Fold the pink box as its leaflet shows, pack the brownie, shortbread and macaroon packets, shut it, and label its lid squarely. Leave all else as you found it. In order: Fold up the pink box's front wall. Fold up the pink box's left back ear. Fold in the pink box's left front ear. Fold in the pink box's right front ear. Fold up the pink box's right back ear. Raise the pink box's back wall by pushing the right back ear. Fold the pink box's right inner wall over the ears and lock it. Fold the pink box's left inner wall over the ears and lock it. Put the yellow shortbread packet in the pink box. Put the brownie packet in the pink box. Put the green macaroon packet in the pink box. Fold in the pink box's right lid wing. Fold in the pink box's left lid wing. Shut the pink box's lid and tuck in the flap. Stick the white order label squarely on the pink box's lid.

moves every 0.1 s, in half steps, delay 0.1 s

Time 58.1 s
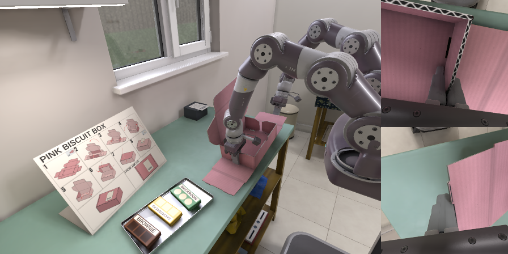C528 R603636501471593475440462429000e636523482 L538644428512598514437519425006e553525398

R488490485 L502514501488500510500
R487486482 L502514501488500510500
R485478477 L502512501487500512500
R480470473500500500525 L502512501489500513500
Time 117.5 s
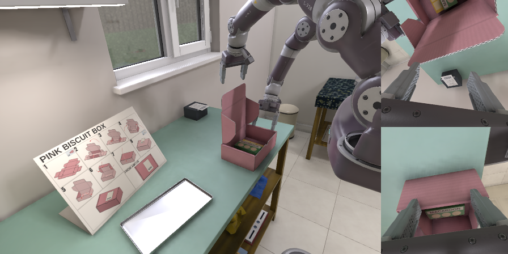C528 R579630475472590467577501436086e612518462 L538563469496593536401502483088e562487386

L478496524483542547506
L480496525483540547500
L481496523481538544500
L486496514489524530500
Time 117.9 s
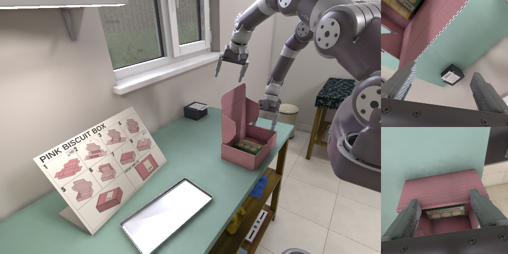C528 R579630475472590467577501436086e612518462 L534562474474592529406469514094e565493392

hold
hold
hold
hold
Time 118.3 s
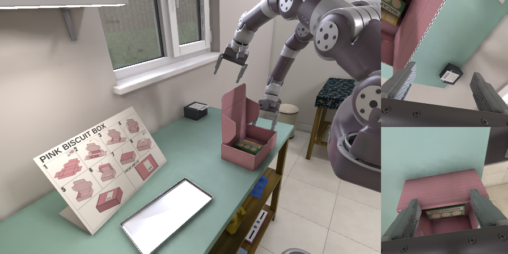C528 R579630475472590467577501436086e612518462 L533562475468590528410461521094e567495394

hold
hold
L498502499
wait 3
L500512500
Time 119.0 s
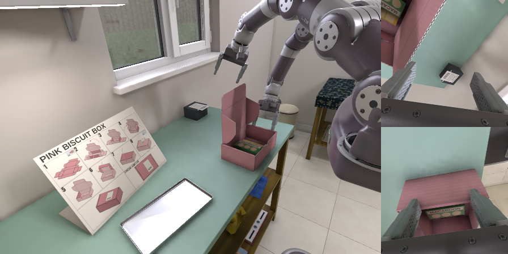C528 R579630475472590467577501436086e612518462 L533562475468590528410462521094e567495394

L500524500
L501532496
L505528491
L526518476
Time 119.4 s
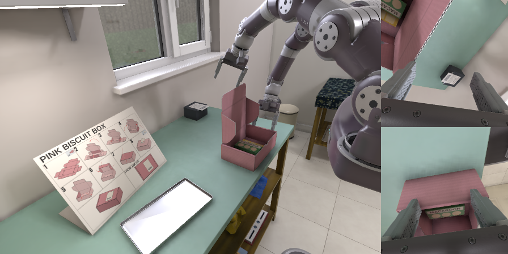C528 R579630475472590467577501436086e612518462 L533566475468590528410461521094e567497395

L546518457498500499500
L549528454496500499500
L543538460494500498500
L543556460491500495500
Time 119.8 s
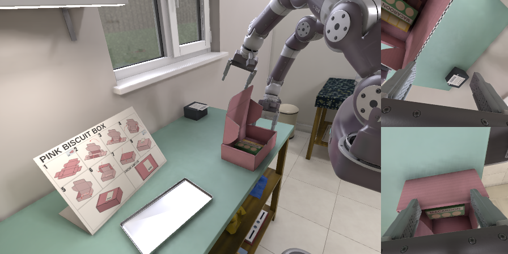C528 R579630475472590468577501436086e612519462 L542568468469591528410463522093e571490390

L543574458489500489500
L541588460486500486500
L535584464484500486500
L528582472486500486500
